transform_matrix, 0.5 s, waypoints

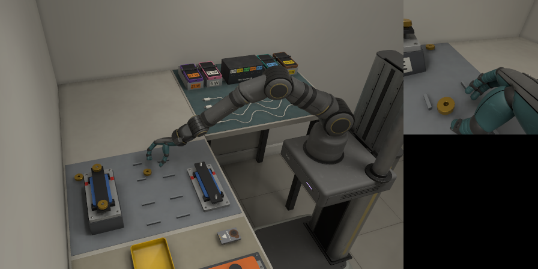R 660 -172 45, 46 33 -82, 57 -82 -1, 44, tips 13 11 104, 20 68 105, 5 67 105. Base. Camera 839 786 988, -27 -72 -64, -95 32 4
matrix: 0.681 0.567 0.462 0.660 0.465 -0.823 0.326 -0.172 0.566 -0.007 -0.825 0.045; gripper: 0.044; thumb: 0.013 0.011 0.104; index: 0.020 0.068 0.105; middle: 0.005 0.067 0.105
base: 0.000 0.000 0.000

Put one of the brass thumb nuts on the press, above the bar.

matrix: 0.706 0.515 0.486 0.693 0.431 -0.857 0.281 -0.157 0.562 0.011 -0.827 0.012; middle: 0.005 0.068 0.105
